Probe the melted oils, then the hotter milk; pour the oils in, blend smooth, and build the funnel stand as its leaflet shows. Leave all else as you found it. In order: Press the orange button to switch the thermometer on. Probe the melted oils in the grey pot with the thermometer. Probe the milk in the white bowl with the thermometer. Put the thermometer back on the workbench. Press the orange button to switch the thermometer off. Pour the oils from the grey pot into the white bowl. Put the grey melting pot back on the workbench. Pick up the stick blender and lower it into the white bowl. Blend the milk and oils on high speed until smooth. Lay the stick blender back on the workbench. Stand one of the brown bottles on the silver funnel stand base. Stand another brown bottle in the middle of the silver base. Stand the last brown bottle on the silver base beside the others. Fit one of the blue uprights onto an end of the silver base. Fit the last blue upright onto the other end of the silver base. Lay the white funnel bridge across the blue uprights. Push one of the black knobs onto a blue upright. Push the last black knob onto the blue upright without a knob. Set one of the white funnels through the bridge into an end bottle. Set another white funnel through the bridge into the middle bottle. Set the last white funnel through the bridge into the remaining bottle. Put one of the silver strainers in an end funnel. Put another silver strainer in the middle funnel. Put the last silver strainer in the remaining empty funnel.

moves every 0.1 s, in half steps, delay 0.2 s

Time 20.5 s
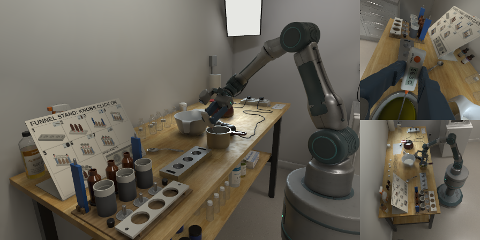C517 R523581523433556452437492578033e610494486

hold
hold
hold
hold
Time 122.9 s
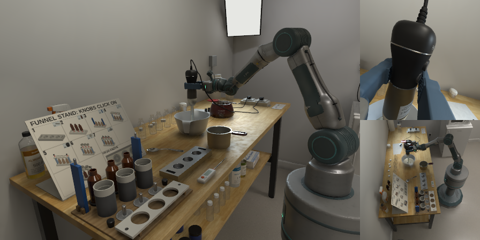C517 R510549598417500556556499583053e606498493

hold
hold
hold
hold
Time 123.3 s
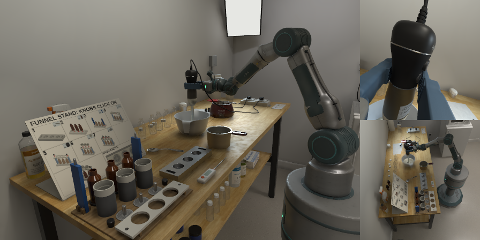C517 R510549598417500556556499583053e606498493

hold
hold
hold
hold
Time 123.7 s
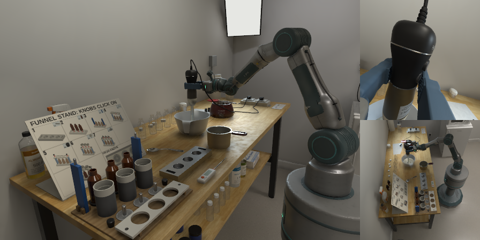C517 R510549598417500556556499583053e606498493

hold
hold
hold
hold
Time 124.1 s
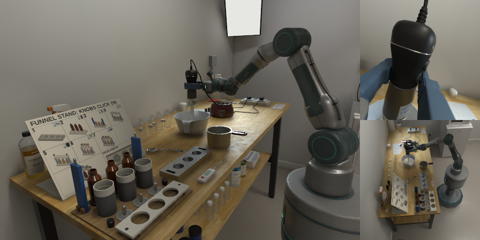C517 R510549598417500556556499583053e606498493

hold
hold
hold
hold
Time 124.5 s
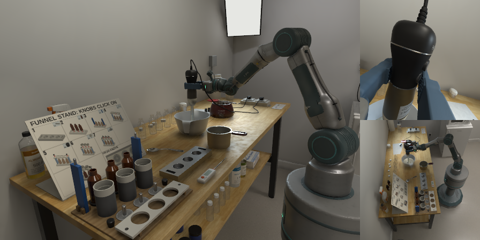C517 R510549598417500556556499583053e606498493

hold
hold
hold
hold
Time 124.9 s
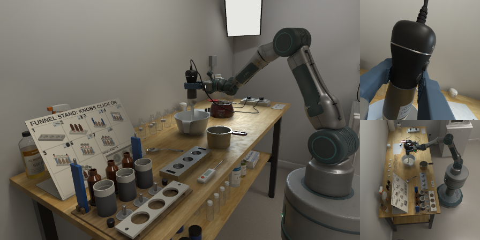C517 R510549598417500556556499583053e606498493

hold
hold
hold
hold
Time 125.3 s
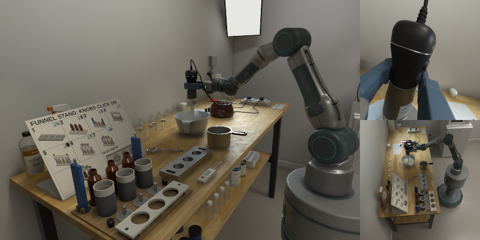C517 R510549598417500556556499583053e606498493

hold
hold
hold
hold
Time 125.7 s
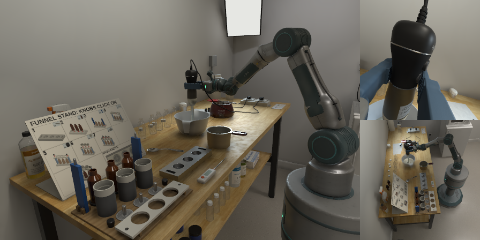C517 R510549598417500556556499583053e606498493

hold
hold
hold
hold
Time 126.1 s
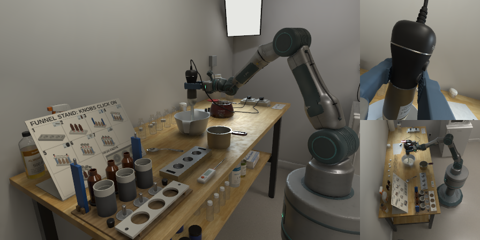C517 R510549598417500556556499583053e606498493

hold
hold
hold
hold
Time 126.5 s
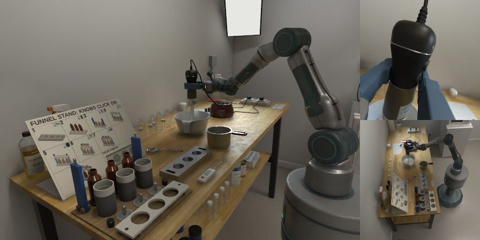C517 R510549598417500556556499583053e606498493

hold
hold
hold
hold
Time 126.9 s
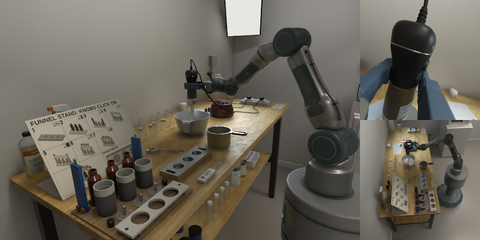C517 R510549598417500556556499583053e606498493

hold
hold
hold
hold
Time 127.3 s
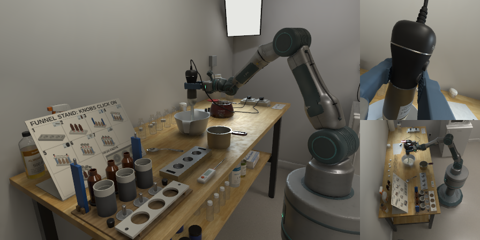C517 R510549598417500556556499583053e606498493

hold
hold
hold
hold
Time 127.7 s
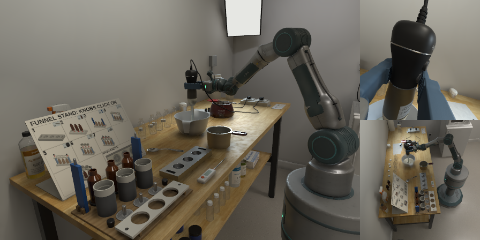C517 R510549598417500556556499583053e606498493

hold
hold
hold
hold
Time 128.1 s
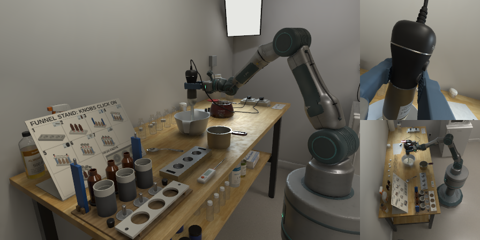C517 R510549598417500556556499583053e606498493

hold
hold
hold
hold
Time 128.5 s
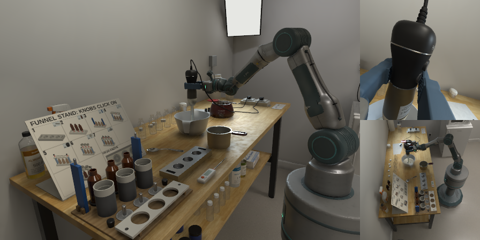C517 R510549598417500556556499583053e606498493

hold
hold
hold
hold
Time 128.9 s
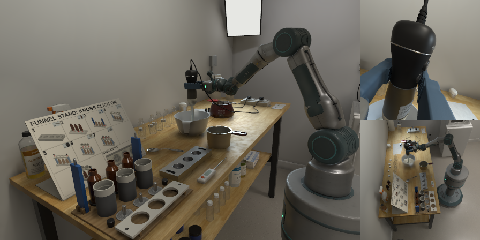C517 R510549598417500556556499583053e606498493

hold
hold
hold
hold
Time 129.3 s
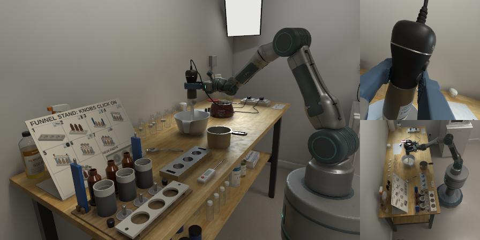C517 R510549598417500556556499583053e606498493

hold
hold
hold
hold
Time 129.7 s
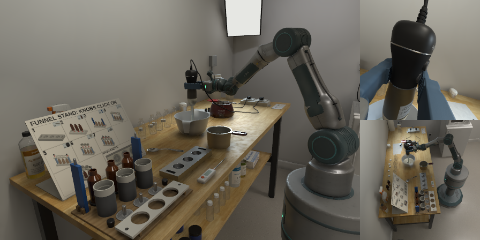C517 R510549598417500556556499583053e606498493

hold
hold
hold
hold
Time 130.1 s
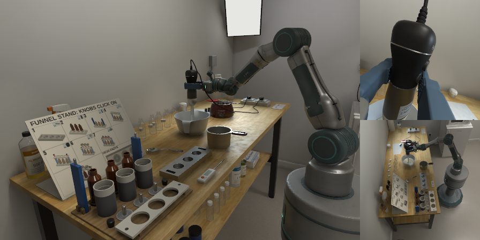C517 R510549598417500556556499583053e606498493

hold
hold
hold
hold
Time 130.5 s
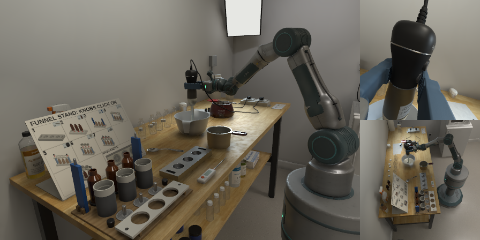C517 R510549598417500556556499583053e606498493

hold
hold
hold
hold
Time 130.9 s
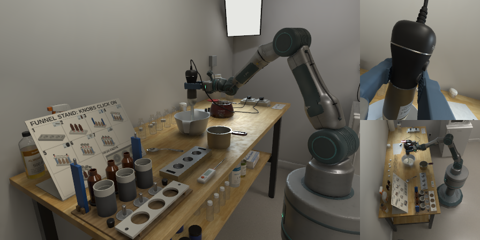C517 R510549598417500556556499583053e606498493

hold
hold
hold
hold
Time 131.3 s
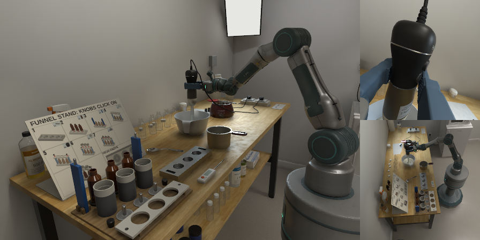C517 R510549598417500556556499583053e606498493

hold
hold
hold
hold
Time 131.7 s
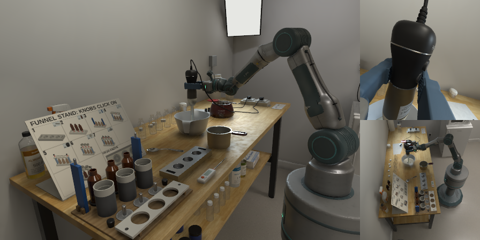C517 R510549598417500556556499583053e606498493

hold
hold
hold
hold
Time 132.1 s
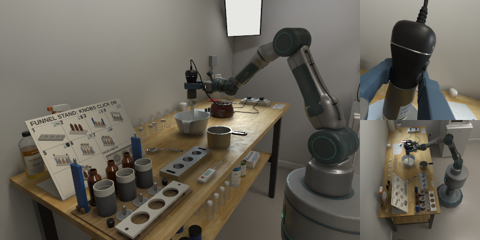C517 R510549598417500556556499583053e606498493

hold
hold
hold
hold
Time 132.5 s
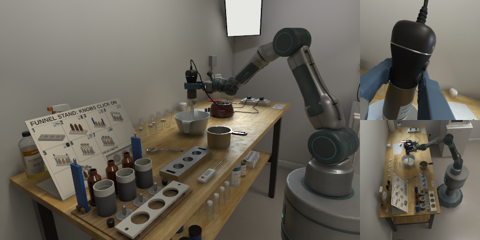C517 R510549598417500556556499583053e606498493

hold
hold
hold
hold
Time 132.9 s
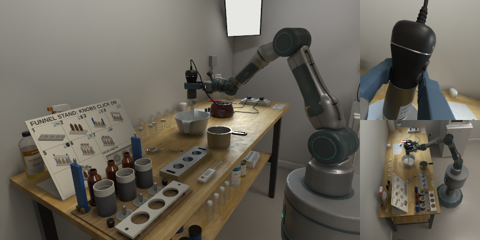C517 R510549598417500556556499583053e606498493

hold
hold
hold
hold
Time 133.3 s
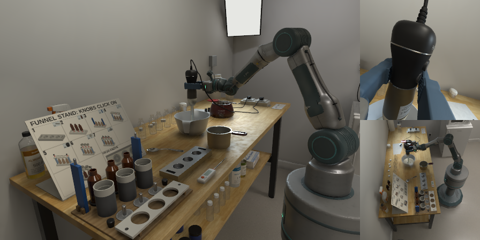C517 R510549598417500556556499583053e606498493

hold
hold
hold
hold
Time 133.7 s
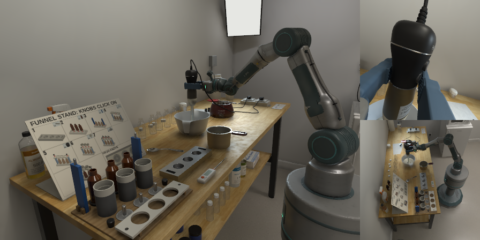C517 R510549598417500556556499583053e606498493

hold
hold
hold
hold
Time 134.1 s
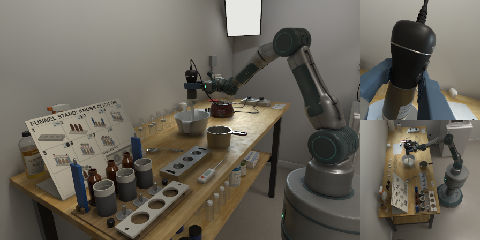C517 R510549598417500556556499583053e606498493

hold
hold
hold
hold
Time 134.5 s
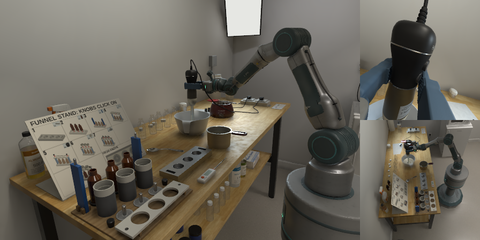C517 R510549598417500556556499583053e606498493

hold
hold
hold
hold
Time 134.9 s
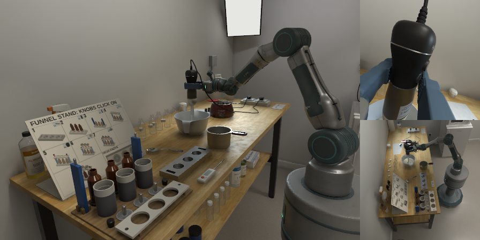C517 R510549598417500556556499583053e606498493

hold
hold
hold
hold
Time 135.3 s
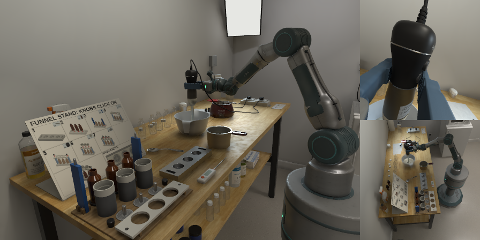C517 R510549598417500556556499583053e606498493

hold
hold
hold
hold
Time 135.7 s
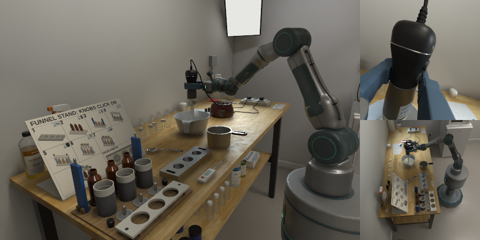C517 R510549598417500556556499583053e606498493

hold
hold
hold
hold
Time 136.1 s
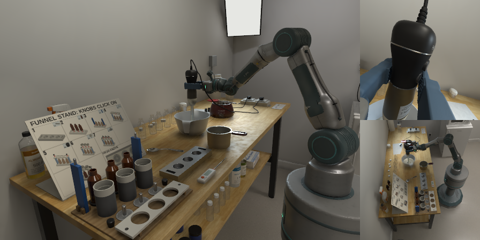C517 R510549598417500556556499583053e606498493

hold
hold
hold
hold
